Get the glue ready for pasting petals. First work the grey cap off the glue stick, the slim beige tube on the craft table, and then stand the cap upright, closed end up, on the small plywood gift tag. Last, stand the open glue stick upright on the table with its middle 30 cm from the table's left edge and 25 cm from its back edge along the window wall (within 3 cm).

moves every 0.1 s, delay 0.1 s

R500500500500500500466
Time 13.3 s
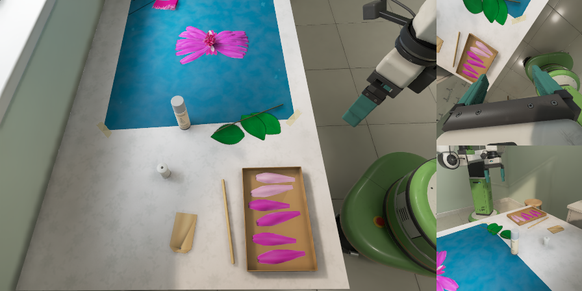C562 R563605327487599500572509569094e642564287

R492501503500499499500
R479502507500497498500
R466504512500496498500
R458505515500494497500
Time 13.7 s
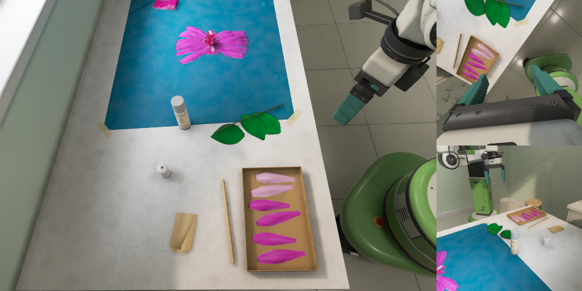C562 R556606329489599500569507572086e631563286

R453505517500494497500e442491506
R452505517500494497500e443491510
R452506517500493497500e445495513
R451506518500493497500e446493517
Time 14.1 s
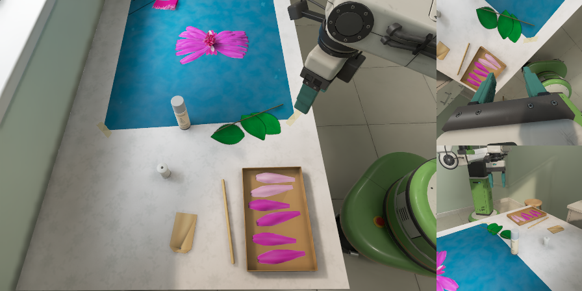C562 R538608335494600500564504577060e612560289

R451505518500494497500e451473523
R451505517500494497500e455462528
R451505516500495498500e457474529
R450505517501496499500e456495528
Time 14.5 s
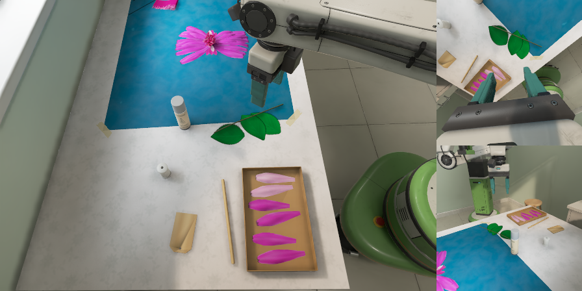C562 R515611343500600499556501583060e585549301

R450505517e457506528
R452505517
R466504512e471516520
R485502505e486525506
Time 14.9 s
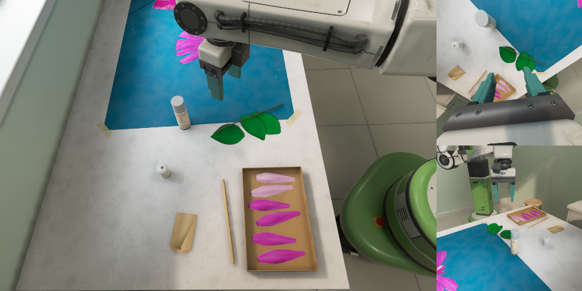C562 R497613349501600500554499584060e572551310

Re495532497
Re496535497
Re497534499
Re494532503
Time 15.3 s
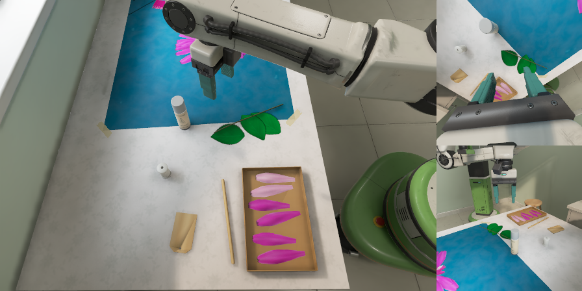C562 R495613349500600500554500584060e568563311

R500500500
hold
hold
Re490549512
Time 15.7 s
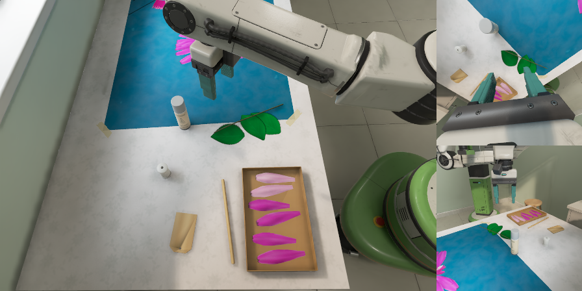C562 R495613349500600500554500584060e567569311

R485502506e479554525
R464508512
R453508516e467501542
R452510516e468503547
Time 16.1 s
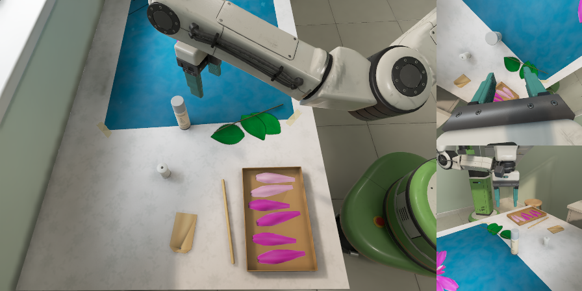C562 R485614352500600501554499584060e559582319

R459514514e474504543
R466517512e479501538
R476519508499500501500e487504527
R486520505e494506515
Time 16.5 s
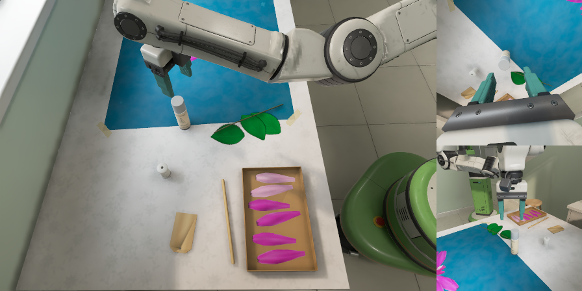C562 R468622358501600500554499584060e546583340

R494517502e499505504
R498513501e500506501
R500508500
hold
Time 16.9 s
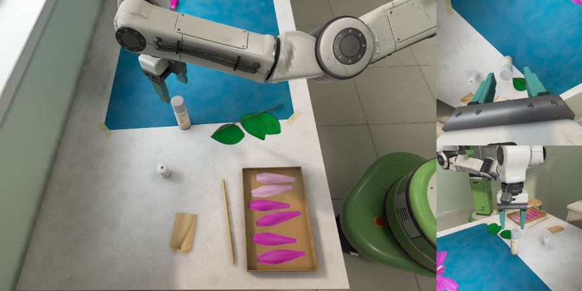C562 R467627359500600500554500584060e546585341

hold
hold
R501511495500500500492
R502523490
R502531491
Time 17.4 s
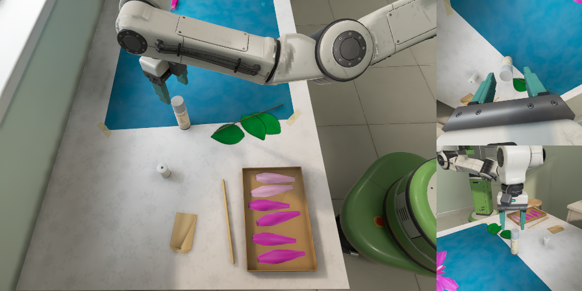C562 R467629358500600500554500584060e546586341

R502530496
R501527499
R500522499
R500515500
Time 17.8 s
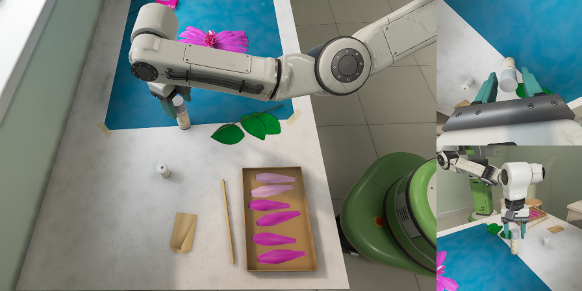C562 R468642355500600500554500584052e548593340

R500509500
R500504500
hold
hold
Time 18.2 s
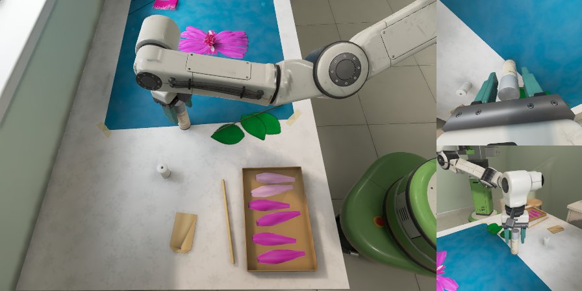C562 R468646355500600500554500584052e549596340

hold
R501500500500500500494
hold
hold
R500499500
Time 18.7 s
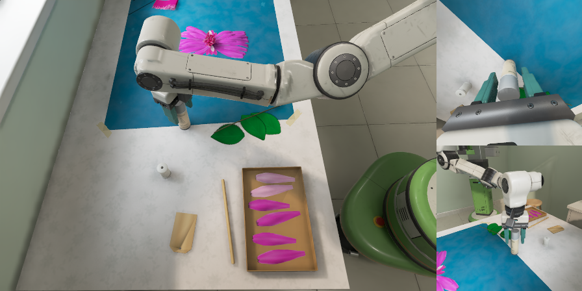C562 R468647355500600500554500584049e549596340

R500499500500500500494
hold
R500500500500500500494
hold
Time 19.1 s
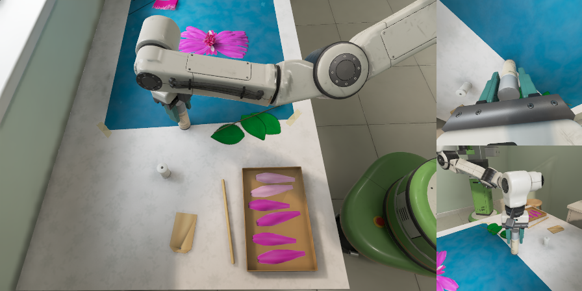C562 R468646355500600500554500584036e549596340

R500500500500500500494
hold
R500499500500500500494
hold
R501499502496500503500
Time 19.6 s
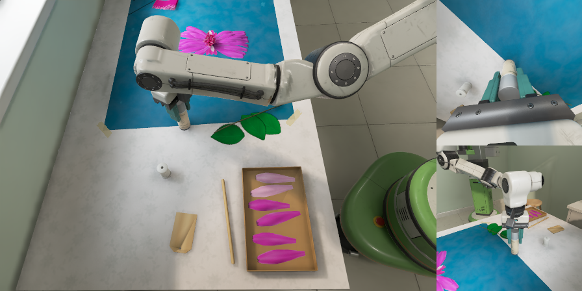C562 R468646355500600500554500584033e549596340

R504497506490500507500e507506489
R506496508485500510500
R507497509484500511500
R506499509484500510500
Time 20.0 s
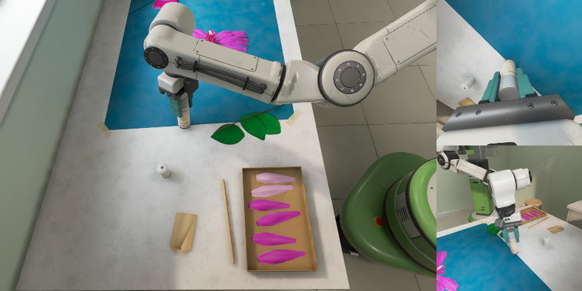C562 R469645358489598484553519583034e551598337

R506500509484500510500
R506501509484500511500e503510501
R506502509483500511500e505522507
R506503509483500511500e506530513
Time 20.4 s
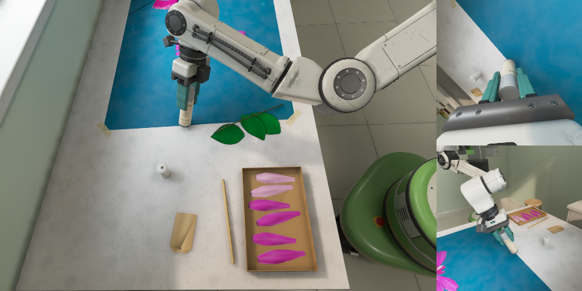C562 R472646361475589462548546575034e553602335

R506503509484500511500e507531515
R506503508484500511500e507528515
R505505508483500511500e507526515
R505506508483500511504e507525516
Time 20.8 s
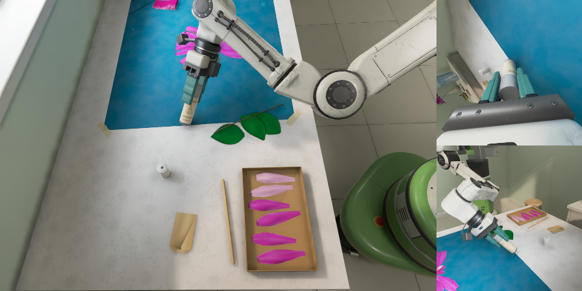C562 R474647365462573442539569561033e556614341

R505507507483500511504e508523515
R504507506489500507500e508520513
R503506505498500501500e506514509
R502506503506500496500e505510506
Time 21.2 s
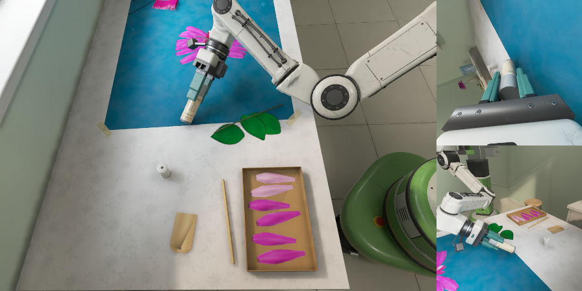C562 R476650368454554429529584546033e559624347

R503508503509500494500e505508504
R503509504509500493500e504508504
R503509504509500493500e504508505
R503509504510500493500e504508505
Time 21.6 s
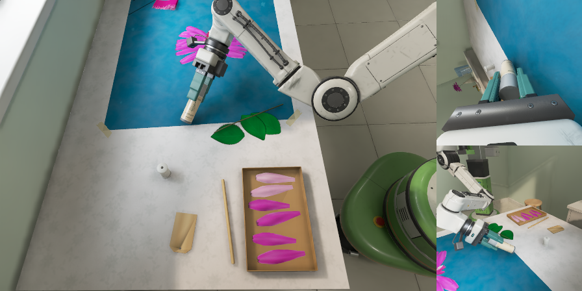C562 R476650369457560433532580551035e561627349

R503508503509500493504e504507505
R503509503508501494500e503507505
R503509503508501494500e503507505
R503509504508500494504e503506506
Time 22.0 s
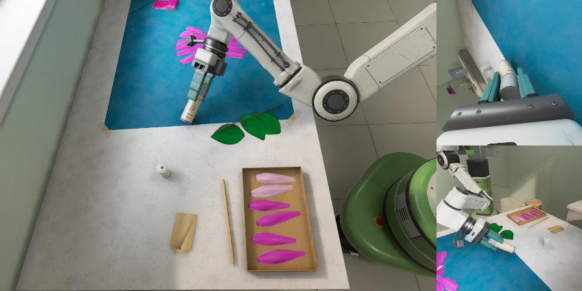C562 R476650369459565436534576555036e562629351

R503509504508500494500e503506507
Re503505505
R503510503506501495504
hold
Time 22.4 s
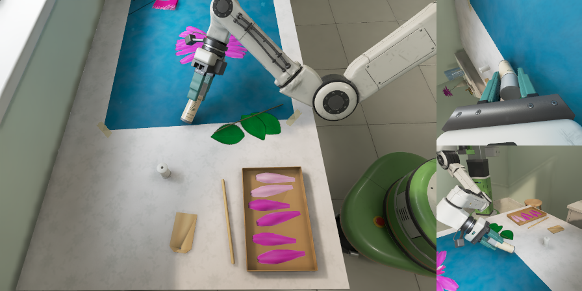C562 R477650369460567438535574557037e563631353

R502509503
hold
R502509502505501495504
hold
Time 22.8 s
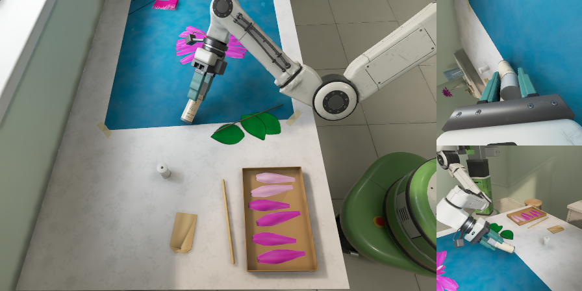C562 R477650370460568438536574557038e563631353

hold
R501508502505500496500
hold
hold
R502508501
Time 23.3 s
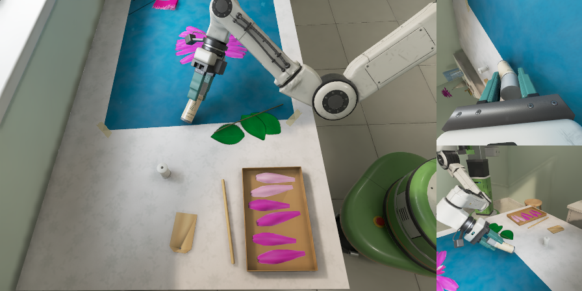C562 R477650370461568439537573558038e563631353

R502508501504501497504
hold
R501508501504500496500
hold
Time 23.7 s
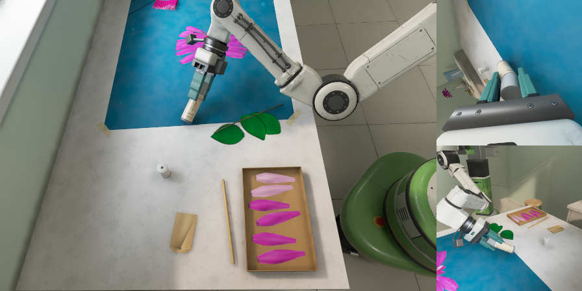C562 R477651370460568439537573558038e563632353

hold
R501507500
hold
R501506499
R499502496502500498500
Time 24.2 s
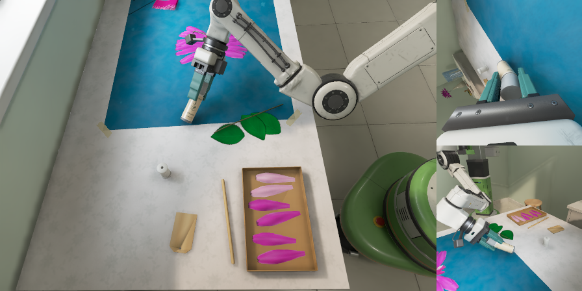C562 R477651370461569439537573558039e563631353

R496497493501500499500e501501500
R494494490503500498500
R493493490505500497504
R493493490509500494500
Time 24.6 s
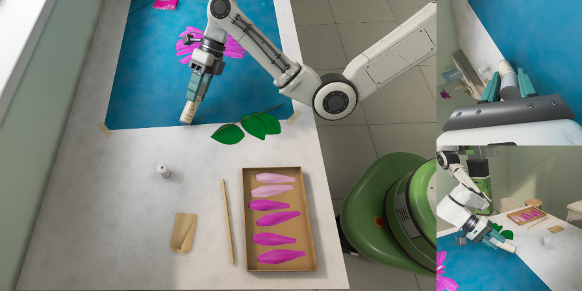C562 R475648367462572441538570560036e562630353

R494495491513500491504
R495497492515500490504
R496499493515501490504
R496500493516501490500
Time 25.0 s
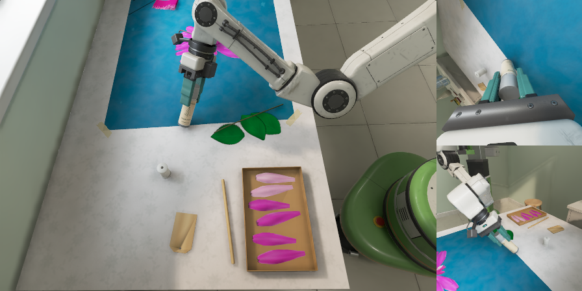C562 R473646363471583454545555570034e560627352

R496501493516500489500
R495503493516500489500e488482497
R496504494516500489500
R496505493516500489500
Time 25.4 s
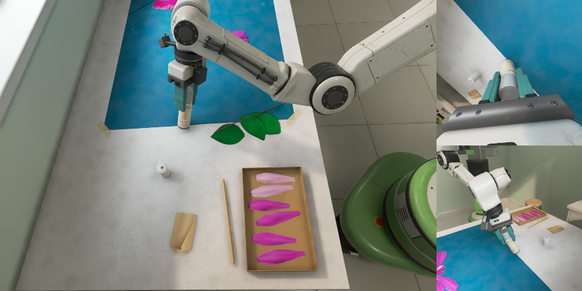C562 R470645360482594472551533580033e556620351

R496506494516500489500
R496507494516500489500
R496507494515500490500
R499506497510501494504
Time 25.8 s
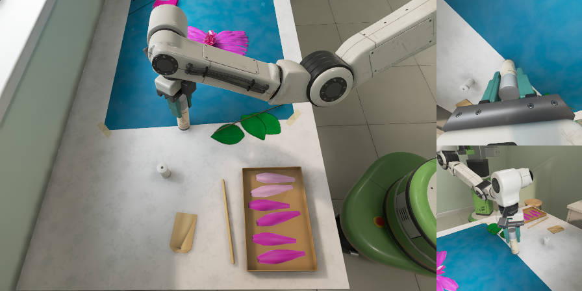C562 R468645356496600494553507584033e551612350

hold
R501505501500500499500
hold
R501504501
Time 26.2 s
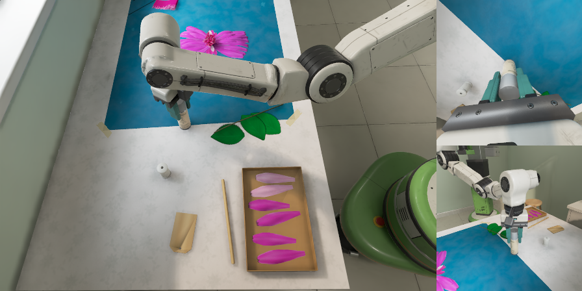C562 R468645356499600500554501584033e549608350

hold
hold
R501505500500500499523
hold
hold
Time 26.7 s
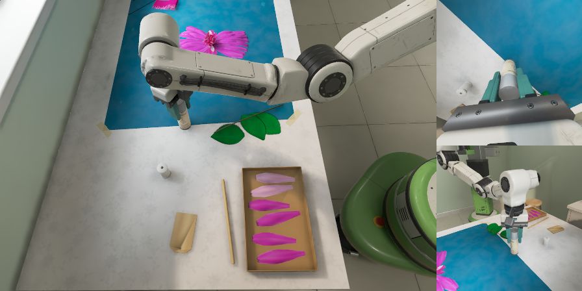C562 R468645356500600500554500584033e549608350

hold
hold
R500498500
hold
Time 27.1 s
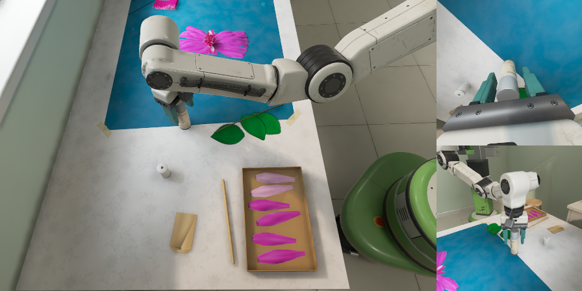C562 R468647356500600500554500584056e549608350

hold
hold
R499498500502497506500
R498496501504493511500
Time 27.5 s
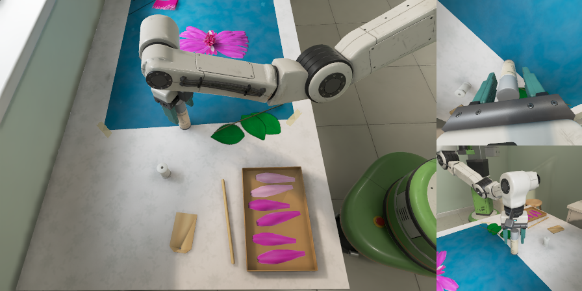C562 R468646356500600500554500584056e549608350

R498495500505491515500
R498494500505490516500
R498494500505490516500
R497494501505490516500e519526497
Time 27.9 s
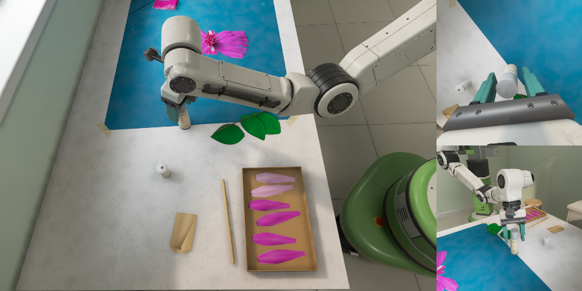C562 R467644356477597505541505591056e556619348

R497493500505490517500e520525498
R497493500505490517500e520526501
R497493499505490516500
R498494499505490516500
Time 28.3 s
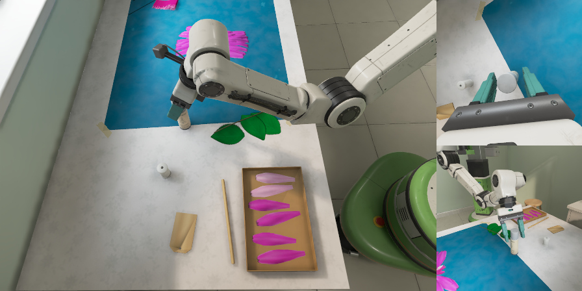C562 R466641356454588506526507596056e564630348

R498492499505490517500
R498493500506490517500
R497493500505490516500
R497493500505490515500e517520518
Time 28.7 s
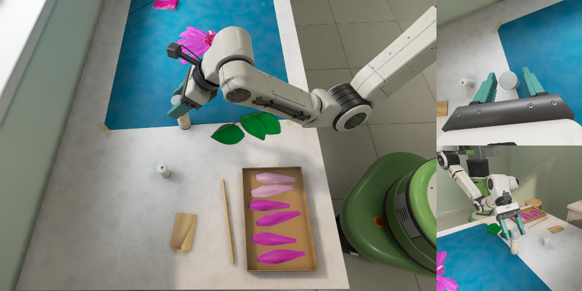C562 R465638356433574504510504599056e573640351

R499494500504493512500e513516518
R500496499502495508500e510510513
Re505505506
hold
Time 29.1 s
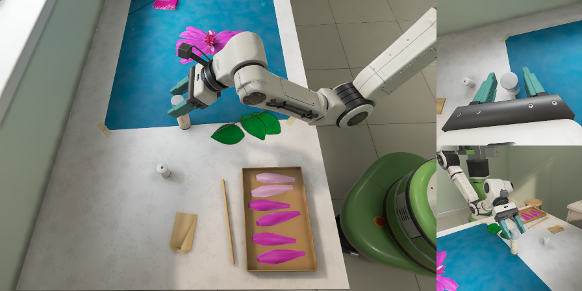C562 R464636355422563500500500600056e578647357

hold
hold
R500500500500500500494
hold
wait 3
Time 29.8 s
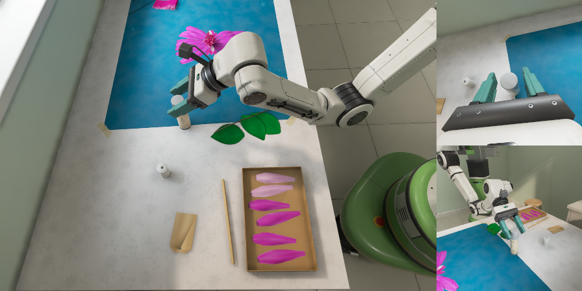C562 R464636355422563500500500600056e579647358

R500499500500500500494
hold
R500499500500500500494
hold
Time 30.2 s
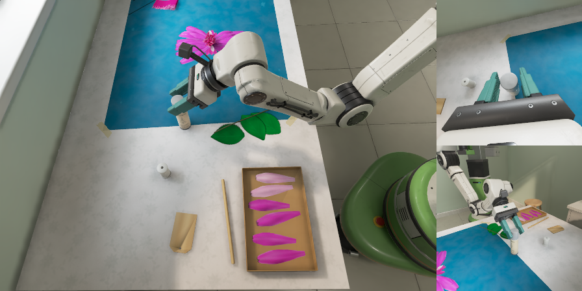C562 R464636355422563500500500600044e578647358

R501500500500500500494
hold
R500500500500500500494
hold
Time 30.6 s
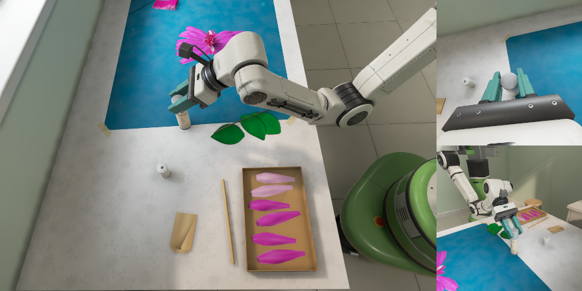C562 R464636356422563500500500600033e579647358

R500500500
hold
R500496500
R500492500
R500486500e494496503
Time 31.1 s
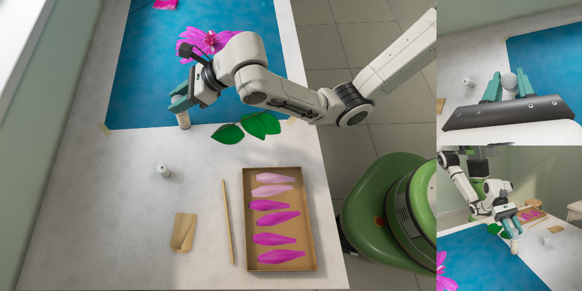C562 R464636356422563500500500600033e578647358

R500484500e492495506
R500486500e493496505
R500490500
hold
